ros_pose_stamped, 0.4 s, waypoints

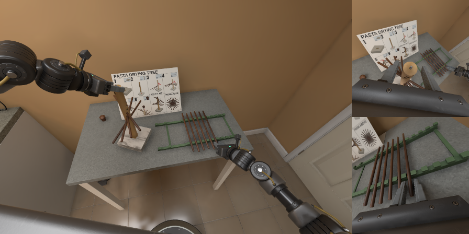R 597 -170 22, 71 39 -59, 32 -92 -22, 21. L 574 322 391, 69 -33 -64, -43 -90 0, 58. Base. Head 8 48. Camera 128 11 746, 66 9 -74, 14 -99 0
right_pose: {position: {x: 0.5973, y: -0.1698, z: 0.0219}, orientation: {x: -0.885, y: -0.100, z: -0.423, w: 0.170}}
right_gripper: {position: 0.0206}
left_pose: {position: {x: 0.5742, y: 0.3221, z: 0.3912}, orientation: {x: 0.883, y: -0.199, z: 0.414, w: 0.093}}
left_gripper: {position: 0.0581}
base: {forward: 0.0000, left: 0.0000, turn_left: 0.000}
head: {pan: 0.138, tilt: 0.840}

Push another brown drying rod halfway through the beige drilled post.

right_pose: {position: {x: 0.5974, y: -0.1700, z: 0.0219}, orientation: {x: -0.884, y: -0.100, z: -0.421, w: 0.176}}
right_gripper: {position: 0.0000}
left_pose: {position: {x: 0.5743, y: 0.3214, z: 0.3915}, orientation: {x: 0.883, y: -0.199, z: 0.414, w: 0.093}}
left_gripper: {position: 0.0004}
base: {forward: -0.0002, left: 0.0000, turn_left: 0.000}
